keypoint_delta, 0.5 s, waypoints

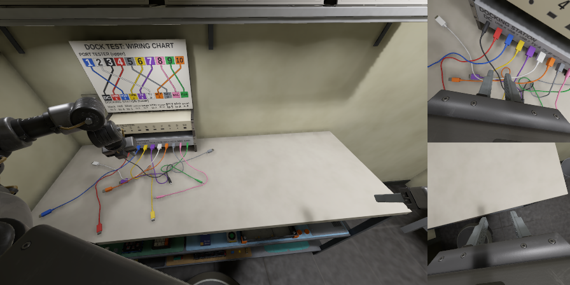R 505 411 207, -2 90 43, 100 -1 6, 50. L -379 508 461, -13 91 40, 94 -1 33, 24. Base. Camera 655, 0 69 73, 100 0 0

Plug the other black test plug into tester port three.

R500500500501500500501501500 L526501492500517467500518397 B500500500
